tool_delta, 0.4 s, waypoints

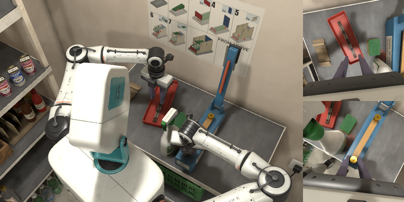R 106 1145 621, 5 97 25, 98 0 -20, 33. L -15 1123 869, 0 100 -1, 84 0 -55, 40. Camera 1253, -3 79 61, 100 4 0

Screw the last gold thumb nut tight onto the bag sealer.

R501502501521500421509 L500500500
